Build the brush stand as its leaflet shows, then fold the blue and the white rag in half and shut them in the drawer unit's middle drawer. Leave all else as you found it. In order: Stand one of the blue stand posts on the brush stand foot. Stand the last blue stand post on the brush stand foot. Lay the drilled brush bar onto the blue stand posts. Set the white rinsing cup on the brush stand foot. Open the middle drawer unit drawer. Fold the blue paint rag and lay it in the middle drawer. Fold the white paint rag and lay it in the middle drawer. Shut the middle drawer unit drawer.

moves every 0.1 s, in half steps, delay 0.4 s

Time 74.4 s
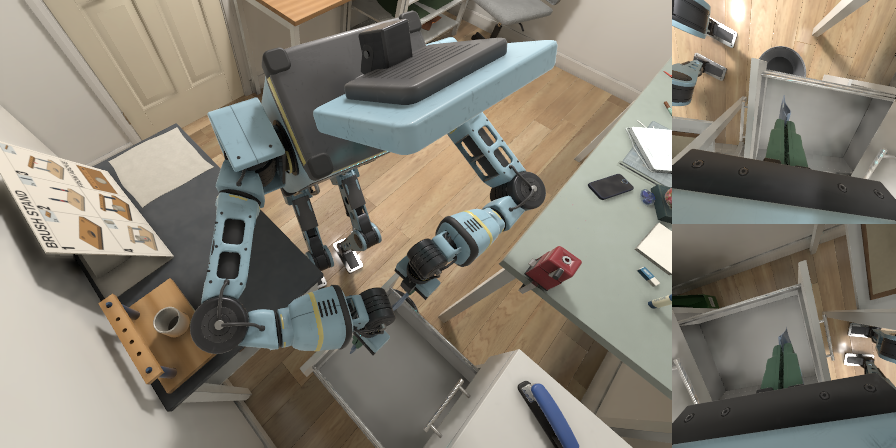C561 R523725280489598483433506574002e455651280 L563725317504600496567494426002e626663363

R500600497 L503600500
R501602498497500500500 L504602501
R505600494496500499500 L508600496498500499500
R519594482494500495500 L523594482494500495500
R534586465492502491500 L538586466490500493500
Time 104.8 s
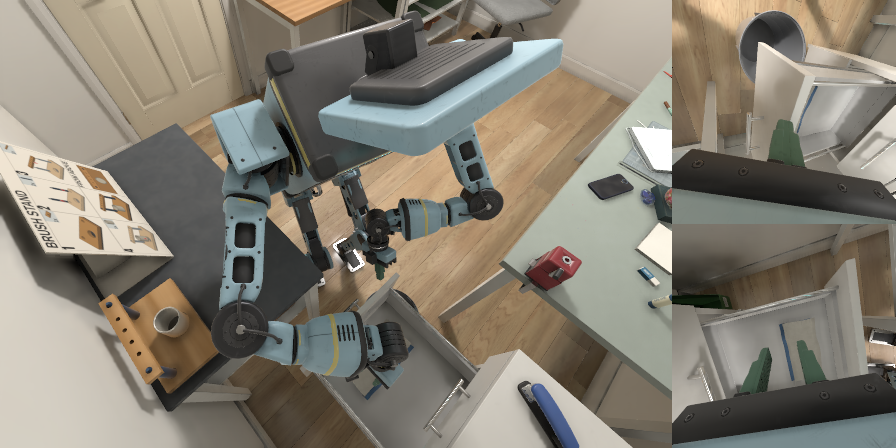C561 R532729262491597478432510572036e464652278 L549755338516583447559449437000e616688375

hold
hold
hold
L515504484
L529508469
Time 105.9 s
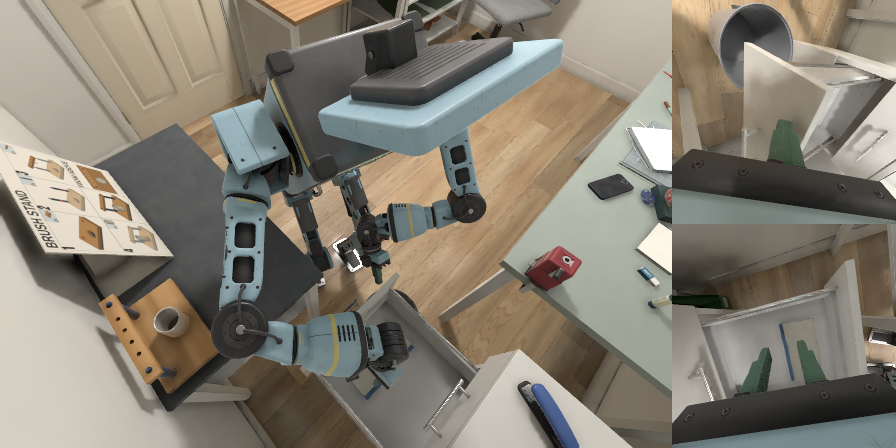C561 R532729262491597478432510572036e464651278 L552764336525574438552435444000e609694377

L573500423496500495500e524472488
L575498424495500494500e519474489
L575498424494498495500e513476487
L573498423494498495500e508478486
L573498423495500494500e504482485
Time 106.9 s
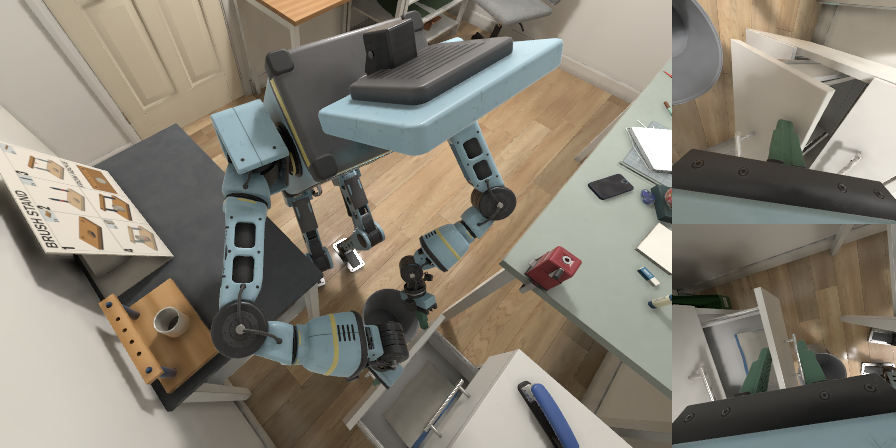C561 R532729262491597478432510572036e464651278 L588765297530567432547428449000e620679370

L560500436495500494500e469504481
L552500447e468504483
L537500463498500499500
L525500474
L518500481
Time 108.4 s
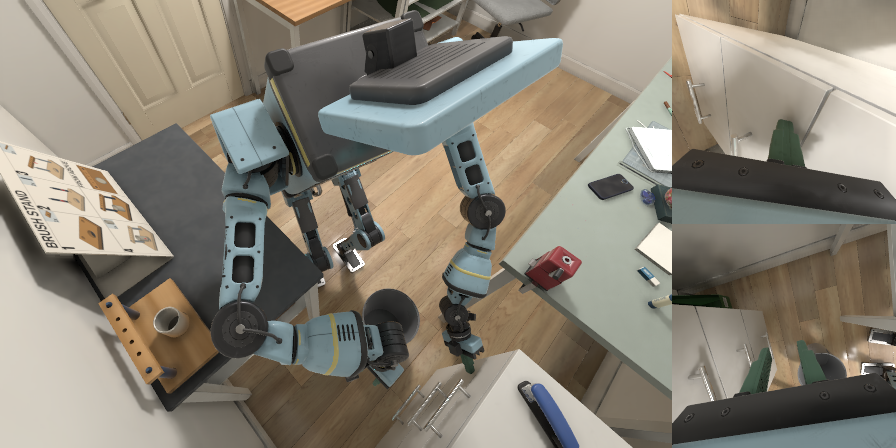C561 R532729262491597478432510572036e464651278 L617763267534561429543422454000e611678361

L452462552510500510500
L465472536508500506500
L481486521505500504500
hold
L500500503
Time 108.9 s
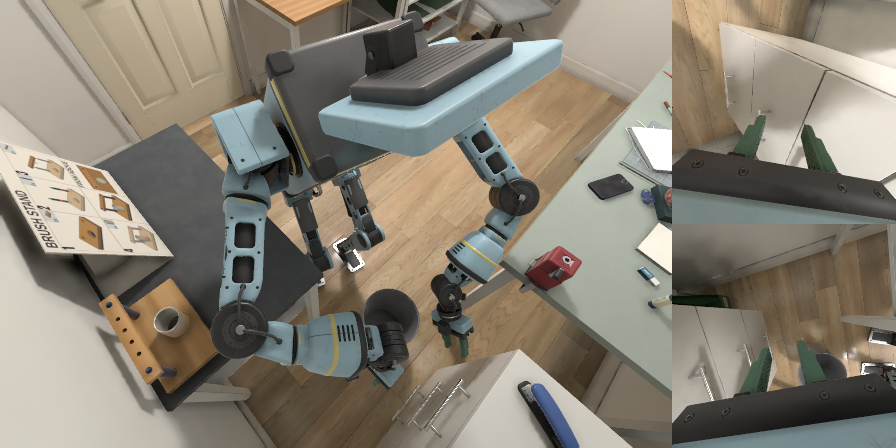C561 R532729262491597478432510572036e464651277 L603751281527571435550432447050e626665365

hold
hold
hold
hold
hold
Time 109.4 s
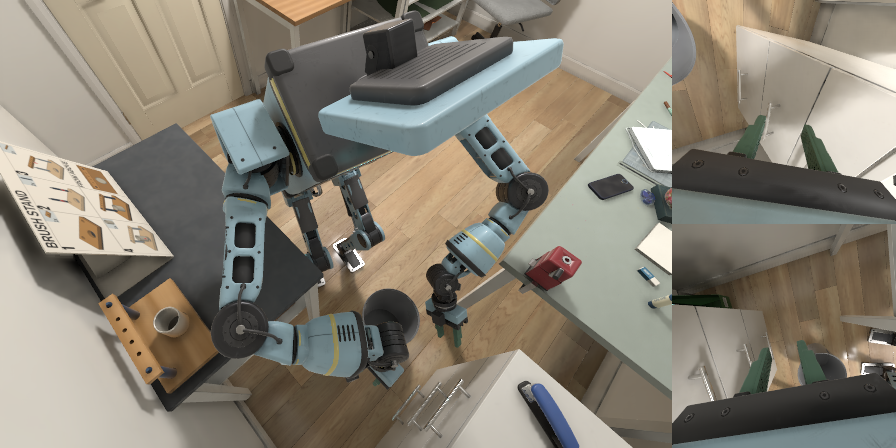C561 R532729262491597478432510572036e464651278 L598747286525574437553435445050e629663366

hold
hold
hold
hold
hold
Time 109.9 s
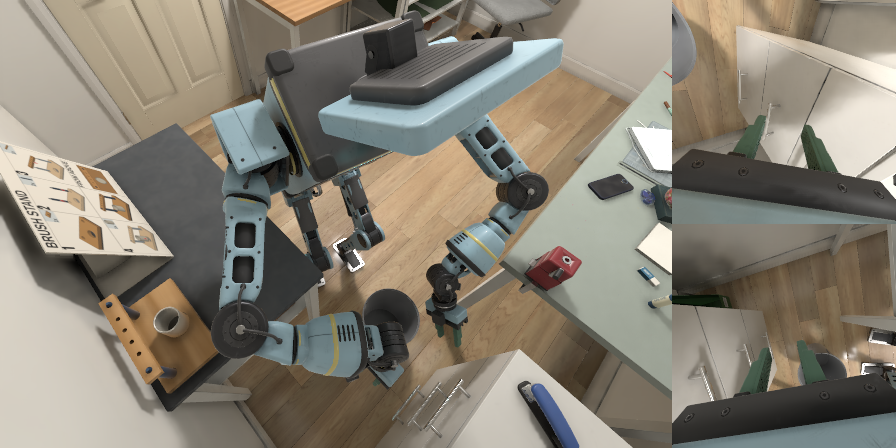C561 R532729262491597478432510572036e464651278 L598747287525574437553435445050e629662366

hold
hold
hold
hold
hold
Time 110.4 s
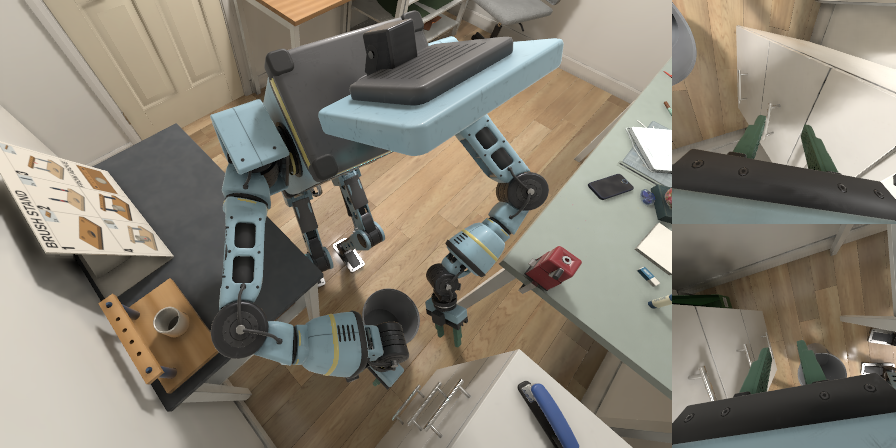C561 R532729262491597478432510572036e464651278 L598747287525574437552435445050e629662366

done
